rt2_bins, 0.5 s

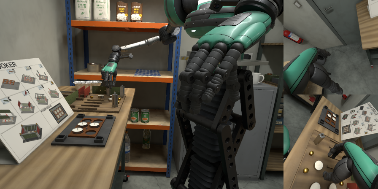R 247 -518 963, 1 0 -100, 70 71 0, 48, tips 15 15 124, 24 78 125, 7 78 125, -10 41 66, -21 40 59. L 392 337 1113, 0 1 -100, -100 1 0, 96, tips 15 12 123, 21 -106 124, 4 -106 125, -13 -107 122, -28 -104 102. Base. Camera 639 547 1191, -48 -85 -24, -87 48 3

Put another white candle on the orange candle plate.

0 104 85 96 128 128 119 127 128 128 128 128 128 128 128 128 128 128 128 128 128 128 128 128 128 128 128 128 128 0 128 128 128 128 128 128 128 128 128 128 128 128 128 128 128 128 128 128
